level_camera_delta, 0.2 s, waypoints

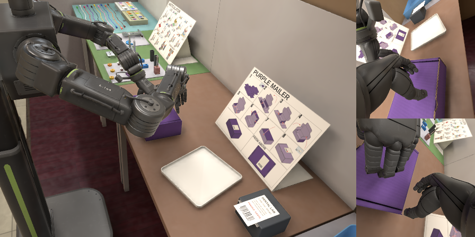R 39 688 1010, 18 97 -15, -3 16 99, 50, tips 12 9 105, 17 70 105, 3 73 105, -11 75 102, -23 74 92. L -87 686 1007, -2 100 2, -89 -3 46, 49, tips 13 -9 104, 18 -68 105, 4 -72 105, -10 -73 102, -23 -79 90. Base. Camera 807, 4 59 80, 100 -6 0

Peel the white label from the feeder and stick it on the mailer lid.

R495483469513521502482t500506500i500489500m500488500r500489500l500488500 L506490538501517499492t500495500i500504500m500505500r500505500l501510501 B500500500
